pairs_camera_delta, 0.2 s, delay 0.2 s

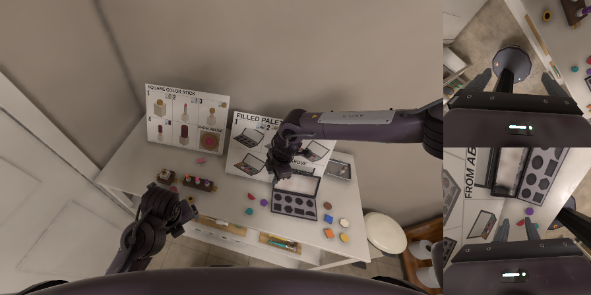R 202 113 736, 1 61 79, 19 78 -60, 34. L -134 251 585, 0 61 79, 84 -43 32, 110. Base. Camera 1632, 0 -61 -80

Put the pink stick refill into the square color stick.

R: position x=-1 y=+0 z=+0 rotation rx=+0.0 ry=+0.1 rz=+0.0 | L: position x=-1 y=+0 z=+0 | base forward=+8 left=+113 turn_left=-2.0
